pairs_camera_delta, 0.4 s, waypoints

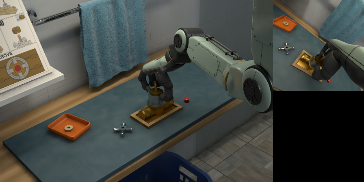R 64 18 1346, 6 85 53, -65 -37 66, 26, tips 22 25 129, 22 88 130, 8 54 76, -13 51 68. Camera 814, -6 -85 -53

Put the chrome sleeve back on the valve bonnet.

position x=+0 y=+1 z=+1 rotation rx=+0.0 ry=+0.0 rz=+0.2 grip=+3 thumb thumb_x=+0 thumb_y=-2 thumb_z=+0 index index_x=+0 index_y=+2 index_z=+1 middle middle_x=+0 middle_y=-1 middle_z=+0 ring ring_x=+0 ring_y=-1 ring_z=+0
